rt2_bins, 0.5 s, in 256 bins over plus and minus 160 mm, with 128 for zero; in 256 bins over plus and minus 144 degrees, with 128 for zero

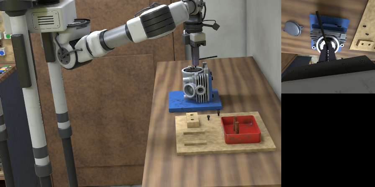R 661 190 167, 0 0 -100, 35 -94 0, 4. Base. Camera 628 -1573 657, -10 94 -32, 99 8 -8

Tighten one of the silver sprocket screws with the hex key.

0 128 128 131 128 128 170 255 128 128 128
